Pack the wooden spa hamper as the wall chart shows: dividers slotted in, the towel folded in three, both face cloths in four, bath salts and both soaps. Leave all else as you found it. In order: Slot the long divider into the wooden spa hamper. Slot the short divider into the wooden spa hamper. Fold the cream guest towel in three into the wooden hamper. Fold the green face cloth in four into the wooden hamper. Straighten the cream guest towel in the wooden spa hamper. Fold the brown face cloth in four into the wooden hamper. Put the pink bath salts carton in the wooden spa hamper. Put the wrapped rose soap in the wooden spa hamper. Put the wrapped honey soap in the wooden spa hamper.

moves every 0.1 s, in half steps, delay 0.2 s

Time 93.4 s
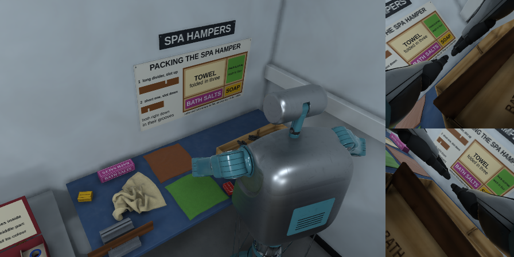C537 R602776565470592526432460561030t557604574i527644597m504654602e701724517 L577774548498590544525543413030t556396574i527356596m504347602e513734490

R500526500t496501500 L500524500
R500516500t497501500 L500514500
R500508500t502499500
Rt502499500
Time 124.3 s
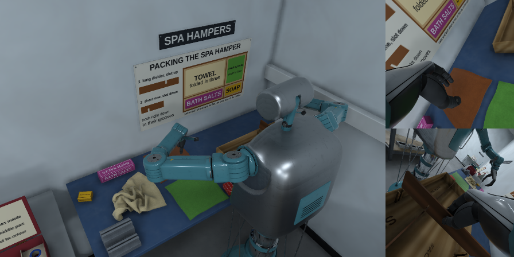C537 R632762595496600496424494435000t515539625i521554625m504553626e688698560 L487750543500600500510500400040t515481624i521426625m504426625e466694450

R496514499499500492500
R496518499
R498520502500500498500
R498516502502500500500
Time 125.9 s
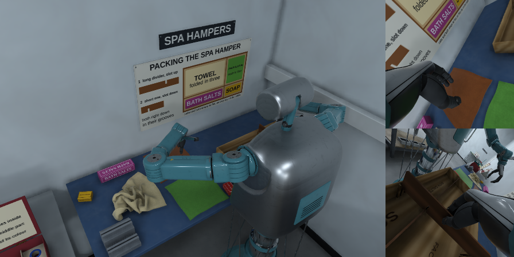C537 R631770595499600499424498435000t515539625i521554625m504552626e687701561 L487750543500600500510500400040t515481624i521426625m504426625e466694450

R502506502495500505500t502527487
R502508502495500505500t501527487
R502510500t500528487i495486493m498488493
R502510498i494487494m497488493
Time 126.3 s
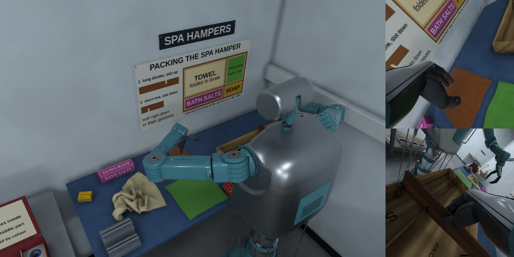C537 R631771595496600497424495435000t517539625i526552625m508551625e686702561 L487750543500600500510500400040t515481624i521426625m504426625e466694450

R501512496
R500514498i497485493m497487493
R500514498
R500512498
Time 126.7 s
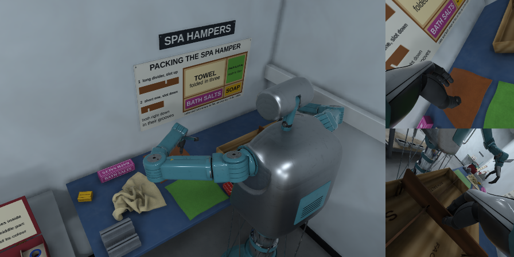C537 R631773595495600496424494435000t516539625i522553625m508551625e685703561 L487750543500600500510500400040t515481624i521426625m504426625e466694450

R500510500t503529487m502491495
R500512500
R502512498
R502512498e497498504
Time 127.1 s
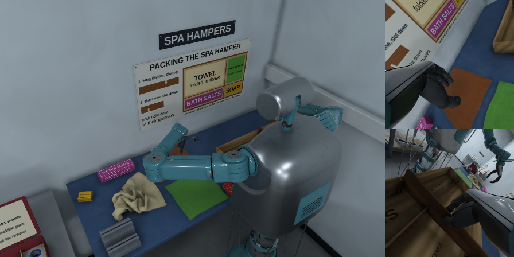C537 R631776595495600496424494435000t516539625i524553625m502551625e685705561 L487750543500600500510500400040t515481624i521426625m504426625e466694450

R500512498
R500512500
R500512500
R500510500
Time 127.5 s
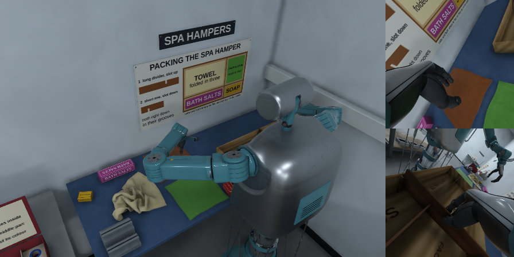C537 R631778595495600496424494435000t516539625i524553625m502551625e684705561 L487750543500600500510500400040t515481624i521426625m504426625e466695450

R500510500
R500512500
R500512500
R500512500
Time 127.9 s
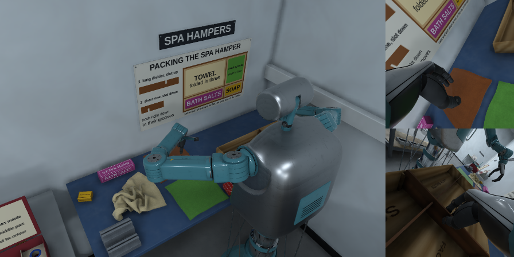C537 R631781595495600496424494435000t516539625i524553625m502551625e683706561 L487750543500600500510500400040t515481624i521426625m504426625e466695450

R500510500
R500510500t501528487m503490495
hold
R500500500
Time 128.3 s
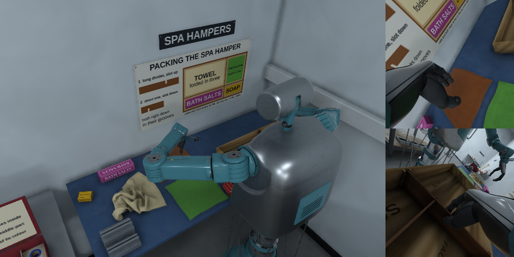C537 R631783595495600496424494435000t516539625i524553625m502551625e683707561 L487750543500600500510500400040t515481624i521426625m504426625e466695450

hold
hold
Ri496484492m499489494
hold
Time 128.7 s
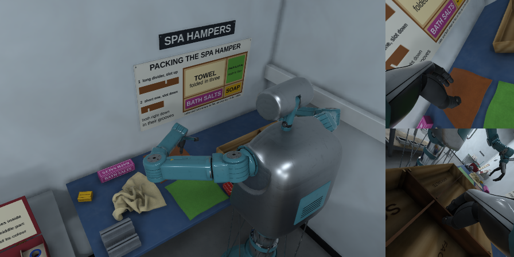C537 R631782595495600496424494435000t516539625i524553625m505551625e683707561 L487750543500600500510500400040t515481624i521426625m504426625e466695450

hold
hold
Rt500521492i492486494m503492496
Rt500506498i498497499m501498499
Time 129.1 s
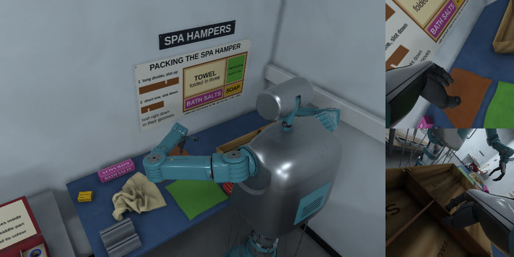C537 R631782595495600496424494435000t517538625i528552625m502550625e683707561 L487750543500600500510500400040t515481624i521426625m504426625e466695450

Rt500499500i501500500m499500500
Rt500499500i503501500m499501500
Rt500499500i502502500m499502500
Rt500498499i501502499m500503499
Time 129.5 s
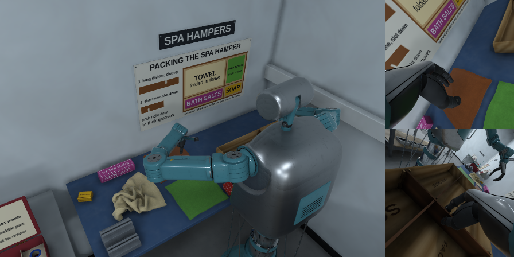C537 R631782595495600496424494435001t517536625i528554625m501551625e683707561 L487750543500600500510500400040t515481624i521426625m504426625e466695450

Rt499495499i499507499m500509499
Rt499489499i497513500m501512500
Rt499486500i496516501m500517501
Rt499490500i496511501m501512501
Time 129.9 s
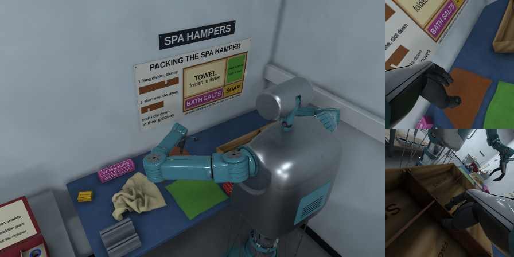C537 R631783595495600496424494435015t516531624i527561625m501560624e683707561 L487750543500600500510500400040t515481624i521426625m504426625e466695450

Ri496505500m502507500
hold
hold
hold
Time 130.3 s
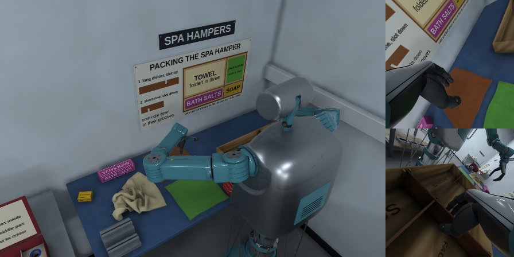C537 R631783595495600496424494435036t516521624i522572625m503572625e683707561 L487750543500600500510500400040t515481624i521426625m504426625e466695450

Rm501500500
R500496500i499500500
R500488500
R500474500
R500460500
R500444500
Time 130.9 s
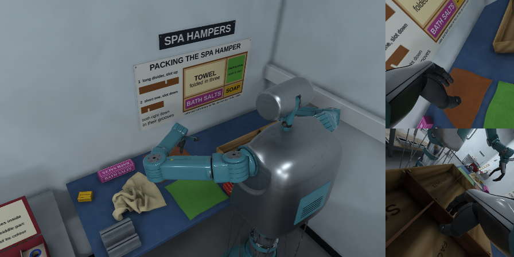C537 R631781595495600496424494435036t515521624i521572625m504572625e684706561 L487750543500600500510500400040t515481624i521426625m504426625e466695450

R500436500
R500438500
R500446500
R500462500
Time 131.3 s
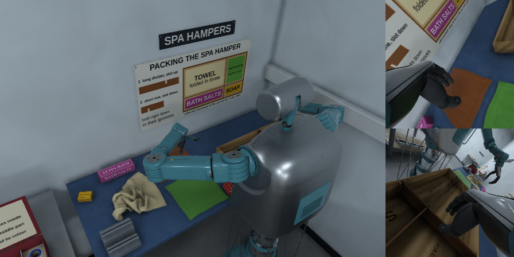C537 R631769595495600496424494435036t515521624i521572625m504572625e687700561 L487750543500600500510500400040t515481624i521426625m504426625e466695450

R500478500
R500490500
hold
hold
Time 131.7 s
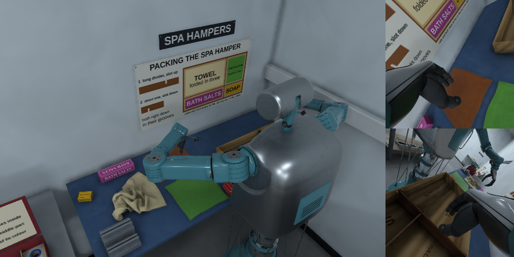C537 R631762595495600496424494435036t515521624i521572625m504572625e689698560 L487750543500600500510500400040t515481624i521426625m504426625e466695450

hold
B501504502
B505514509
B509528518
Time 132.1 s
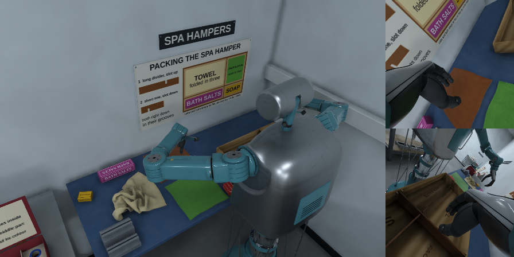C537 R631762595495600496424494435036t515521624i521572625m504572625e688698560 L486750543500600500510500400040t515481624i521426625m504426625e466695449

B513541525
B515550530
B516555533
B516556534
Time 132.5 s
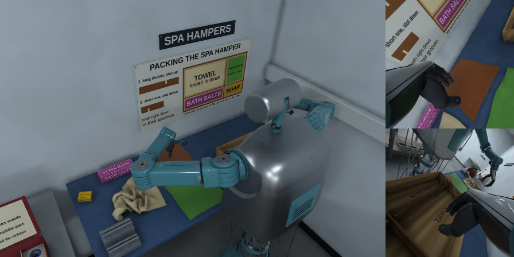C537 R604762592496600495429494430036t515521624i521572625m504572625e664698562 L464750530500600500517500401040t515481624i521426625m504426625e450695435

B516552532
B514545528
B511535522
B506522514
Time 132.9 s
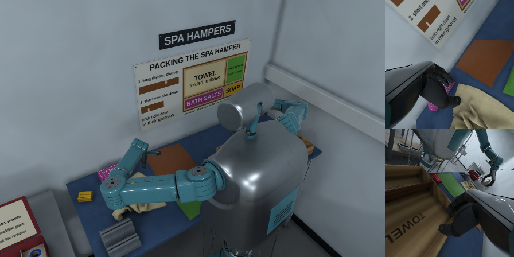C537 R568761585496600495436494423036t515521624i521572625m504572625e630698561 L434751509500600500526500404040t515481624i521426625m504426625e430695413

B502509506
hold
hold
hold
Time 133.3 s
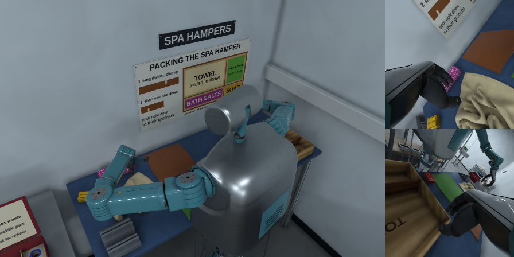C537 R559761582496600495438494421036t515521624i521572625m504572625e622698560 L427750503500600500529500404040t515481624i521426625m504426625e426695407

hold
hold
hold
hold
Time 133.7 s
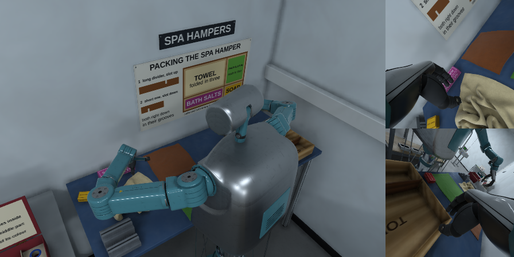C537 R559762582496600495438494421036t515521624i521572625m504572625e622698560 L428750503500600500529500404040t515481624i521426625m504426625e426695407

R489502490500504500500t500498500i500502500m500502500
R477504479500512500500
R457506460500522498500
R439510443500532498500
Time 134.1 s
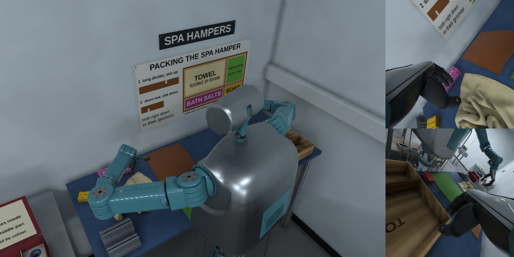C537 R557762580496600495435494424039t515520624i521573625m504573625e623698559 L428750503500600500529500404040t515481624i521426625m504426625e426695407

R422514426500542498500
R411516417500548498500
R405516412500548500500 L499506506500498500500
R403516412500548500500 L500512512500494500500
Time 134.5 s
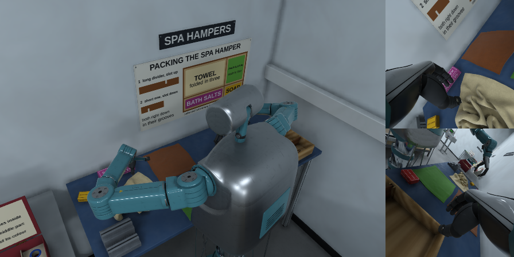C537 R544764569498600496419496442040t515519624i521574625m504574625e624698558 L428750503500600500529500404040t515481624i521426625m504426625e426695407

R403516412500548500500 L501522522500488500500
R405514414502548500500 L499532532500482500500
R405514414502548500500 L500542542500478500500
R403514414502550500500 L501548547500474500500
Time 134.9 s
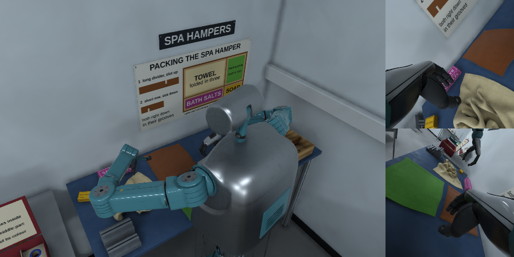C537 R521768548498600498403498477040t515519624i521574625m504574625e615708560 L428755507500600500537500407040t515481624i521426625m504426625e426698413

R401514413502552500500 L501550549500472500500
R401514413502552500500 L501550551502472502500
R401514411502550500500e372592435 L501548551502474502500
R403516412502550500500e366576420 L501550549500474500500
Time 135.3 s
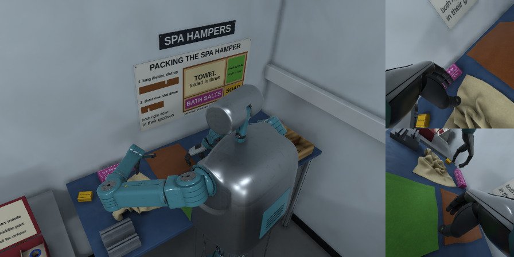C537 R501772530499600499401499513040t515519624i521574625m504574625e594729553 L428765518500600500554500416040t515481624i521426625m504426625e430705425

R403516414502550498500e366562404 L500550544500476500500
R405516414500550498500e370546393 L499552538500480502500
R413518417502544498500e386526395 L501554524500486502500
R422522424502536498500e405510404 L502554514502492500500
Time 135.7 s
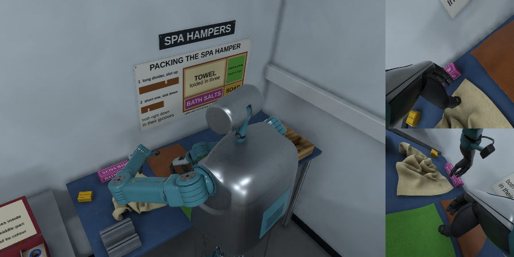C537 R482774514499600499410500543040t515519624i521574625m504574625e572740540 L428775527500600500567499426040t515481624i521426625m504426625e435710435

R437528434502524500500e426498425 L499550506502496500500
R451532445502512500500e442486455 L500544502
R460536454e448476479 L500532500
R463538458500502500500e452472485 L500520500
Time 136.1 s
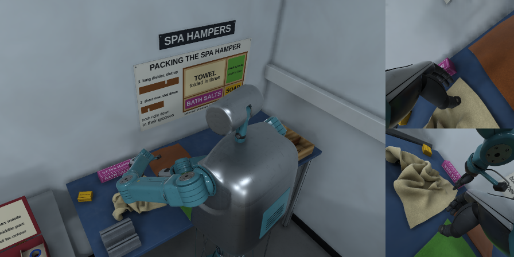C537 R466781498500600500422500563040t515519624i521574625m504574625e548742519 L428787529500600500571500430040t515481624i521426625m504426625e441717442

R469534463e458476484 L500510500
R474528468e466480483
R481520477e475484488
R488512486e485488494 L500500500
